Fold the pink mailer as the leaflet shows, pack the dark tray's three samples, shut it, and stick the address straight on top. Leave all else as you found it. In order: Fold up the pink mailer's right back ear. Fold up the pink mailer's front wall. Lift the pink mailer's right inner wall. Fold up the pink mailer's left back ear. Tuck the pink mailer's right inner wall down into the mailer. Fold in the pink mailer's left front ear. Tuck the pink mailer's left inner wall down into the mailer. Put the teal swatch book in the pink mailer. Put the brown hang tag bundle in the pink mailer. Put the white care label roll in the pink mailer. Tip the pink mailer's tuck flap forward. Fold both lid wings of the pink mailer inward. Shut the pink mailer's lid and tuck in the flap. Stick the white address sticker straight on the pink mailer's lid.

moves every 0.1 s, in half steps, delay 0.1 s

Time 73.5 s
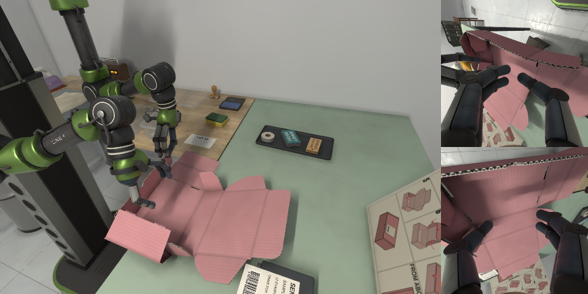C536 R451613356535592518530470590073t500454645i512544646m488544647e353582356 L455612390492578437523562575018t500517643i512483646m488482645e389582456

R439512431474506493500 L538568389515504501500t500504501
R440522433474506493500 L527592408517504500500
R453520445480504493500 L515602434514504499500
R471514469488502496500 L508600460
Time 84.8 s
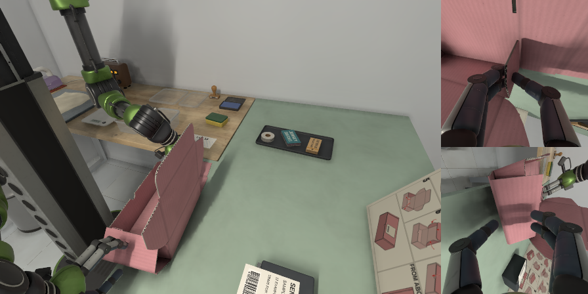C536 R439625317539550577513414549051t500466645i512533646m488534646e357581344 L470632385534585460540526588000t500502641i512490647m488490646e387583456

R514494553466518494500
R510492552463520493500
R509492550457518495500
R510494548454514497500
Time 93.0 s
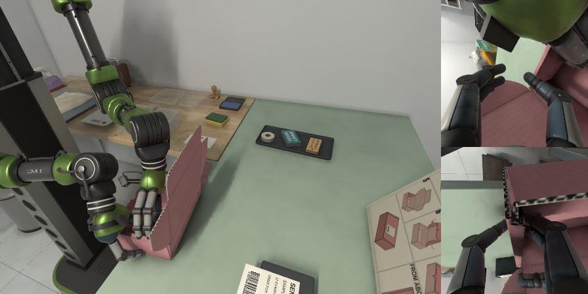C536 R443637332539592499522491597009t500487644i512513645m488513646e339583356 L454614327496557418502582557030t500524645i512477647m488477646e405576431

R499496498507498497500t500516492i500487495m500488495
R497496499509496496500t500516492i500486494m500487494
R497496499509496496500t500516492i500485494m500486494
R497496499510496498500 L499498503
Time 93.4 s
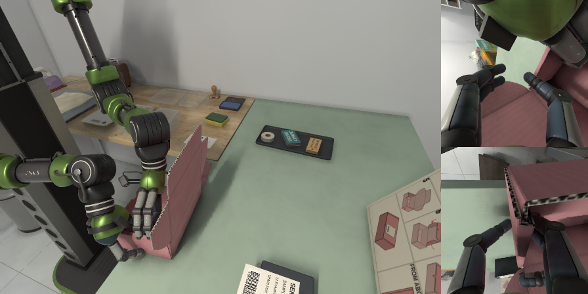C536 R443637331540591505520486597006t500489643i512512645m488512645e338582357 L454614327496557418502582557030t500524645i512477647m488477646e405576431

R497496499510496498500
R499496498509496496500
hold
hold
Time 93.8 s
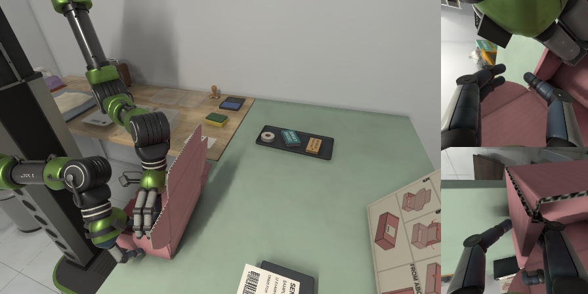C536 R443637331541590510518481596006t500489643i512512646m488512646e338582357 L455614327496557418502582557030t500524645i512477647m488477646e405576431

hold
R498498501
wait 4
R497496503
hold
hold
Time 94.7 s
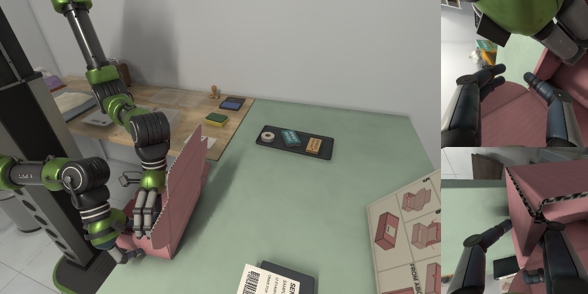C536 R443637331542590510518481596006t500489643i512512646m488512646e337582357 L455614327496557418502582557030t500524645i512477647m488477646e405576431

hold
R499500503 L499508503
R499502503 L500516504
R499504503 L500522504
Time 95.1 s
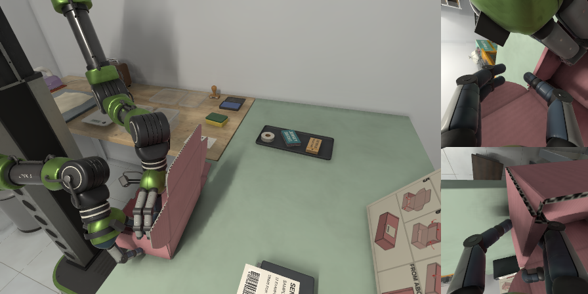C536 R443637331542590510518481596006t500489643i512512646m488512646e337582357 L455615327496557418502582557030t500524645i512477647m488477646e405576431

R498504501 L500522504
R498506501 L500522504
R498504501i500483492m500485493 L498522507
R499506503t500515494i500484493m500486494 L500524506t500504501
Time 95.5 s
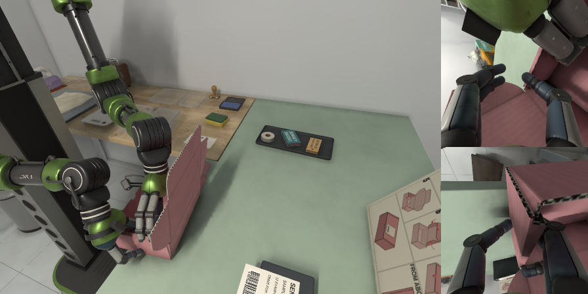C536 R443638331542590510518481596006t500489643i512512645m488512646e337582357 L455618328496557418503582557024t500519644i512477647m488477646e404576432

L500526506t500507502
Rt500517492i500482492m500484493 Lt500510503
Rt500520489i500480490m500482491 L501518502t500514504
Rt500523487i500478489m500480490 Lt500518505
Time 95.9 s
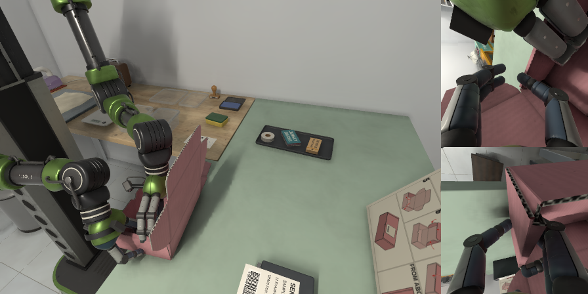C536 R443638331542590510518481596005t500490643i512512645m488511645e338582357 L455620328495557418503582557018t500512641i512477647m488477646e404576432

Lt500521506
Rt500522488 Lt500524506
Lt500526506
Lt500528506
Lt500530506
Lt500532506
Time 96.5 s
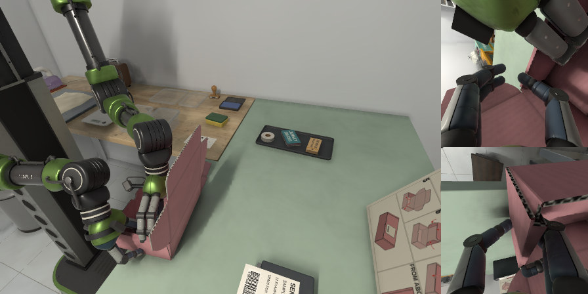C536 R443638331542590510518481596005t500490643i512511645m488511645e338582357 L455619328496557418503582557020t500514642i512477647m488477646e405576432

Lt500534506
Lt500535505
Lt500536505
Rt500518492i500482492m500484493 Lt500537504
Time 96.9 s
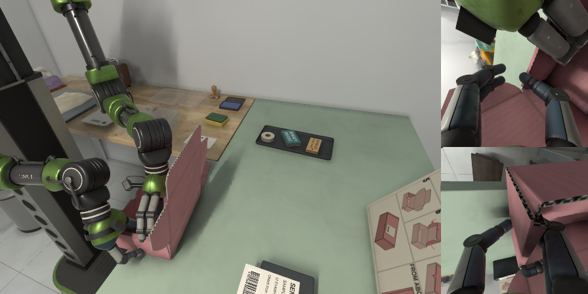C536 R443638331542590510518481596005t500490643i512512645m488511645e338582357 L455619328496557418503582556023t500517644i512477647m488477646e405576432

Rt500514494i500484493m500486494 Lt500537504
Rt500512495i500486494m500488495 Lt500538503
Rt500510496i500487495m500490496 Lt500538503
Rt500509497i500488495m500491496 Lt500539503
Rt500508497i500489495
Rt500507498i500490496m500492497
Ri500491496m500493497
Rt500506498
Rm500494497
